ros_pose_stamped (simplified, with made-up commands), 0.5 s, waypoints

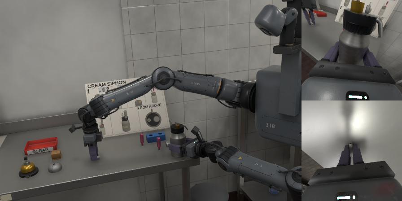R 541 -669 865, 0 0 -100, -73 -69 0, 14. L 271 -407 900, -2 -99 -14, -100 2 0, 70. Base. Camera 1165 421 1504, -64 -70 -31, -72 69 -8
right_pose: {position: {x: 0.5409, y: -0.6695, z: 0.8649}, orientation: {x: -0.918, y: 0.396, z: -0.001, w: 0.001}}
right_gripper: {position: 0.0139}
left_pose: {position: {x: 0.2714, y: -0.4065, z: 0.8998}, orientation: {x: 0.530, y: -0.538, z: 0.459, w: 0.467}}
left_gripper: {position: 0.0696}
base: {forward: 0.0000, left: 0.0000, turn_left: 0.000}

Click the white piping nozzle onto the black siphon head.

right_pose: {position: {x: 0.4990, y: -0.6363, z: 0.9285}, orientation: {x: -0.969, y: 0.194, z: -0.014, w: 0.153}}
right_gripper: {position: 0.0002}
left_pose: {position: {x: 0.2720, y: -0.4070, z: 0.8999}, orientation: {x: 0.530, y: -0.539, z: 0.460, w: 0.466}}
left_gripper: {position: 0.0599}
